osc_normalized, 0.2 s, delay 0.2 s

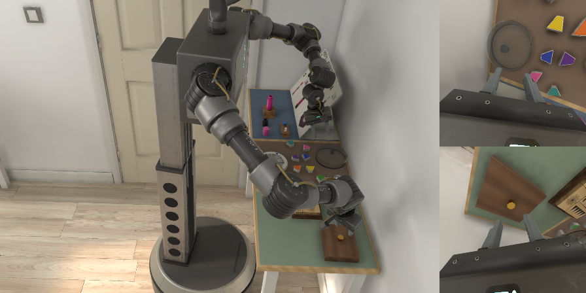R 577 -263 102, 21 29 -94, -81 59 0, 46. L 481 247 113, 33 -1 -94, -93 -18 -33, 47. Base. Camera 315 -1300 1285, -14 75 -65, 98 21 3

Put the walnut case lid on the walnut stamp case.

[0.000, -0.004, -0.117, 0.000, -0.012, -0.001, 0.17, 0.000, 0.000, 0.000, 0.000, 0.000, 0.000, 0.15, 0.000, 0.000, 0.000]
